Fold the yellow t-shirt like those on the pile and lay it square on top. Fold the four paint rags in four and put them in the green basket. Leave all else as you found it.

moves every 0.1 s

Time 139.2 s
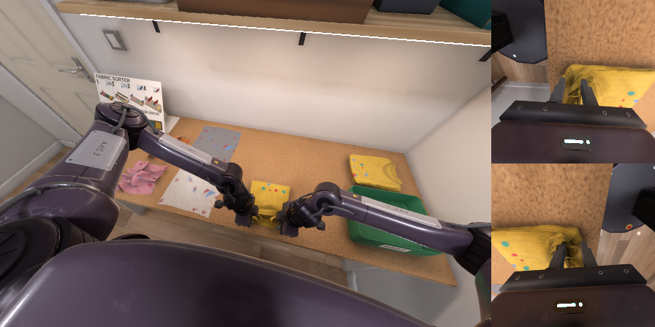C553 R538668302481597514478509403030e617579262 L512668308524597502521493598030e434561327

R496501485499500501500e501501498 L497501485499500501500
R496502484 L496502484
R496501485 L497501485
R497500486 L496500486
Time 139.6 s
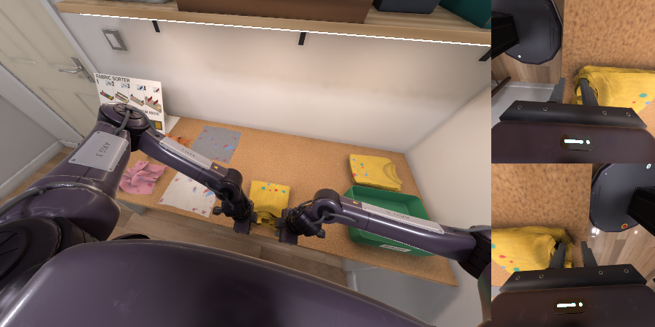C553 R537668296480597513478508403030e618580260 L510668301523597501521494598030e435562327

R499499490 L497498491
R501496496 L498496496
R502491498 L498491499
R503485499 L497485500
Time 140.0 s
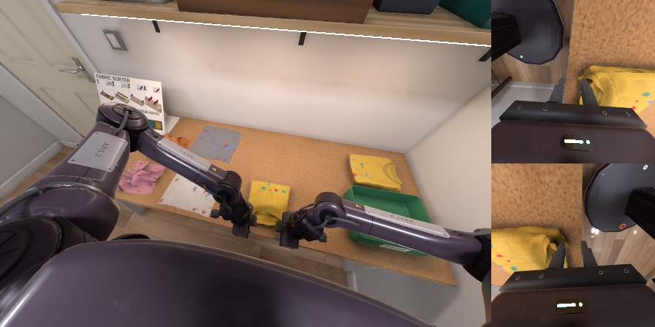C553 R537667293480597513478508403030e619579259 L509666299523597501521494598030e434562326

R503481499 L496481501
R504480499 L495480501e492485501
R504482499 L496482501e493486501
R503485500 L497485500e496490500
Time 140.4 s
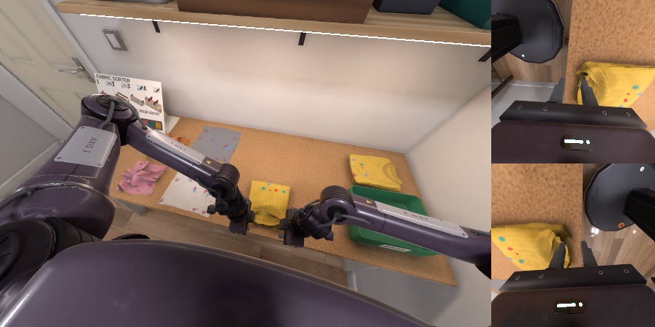C553 R539659293480597513478508403030e621576259 L507659300523597501521494598030e430556326

R502489500 L498489500e495494500
R501493499 L498493500e498495500
hold
hold
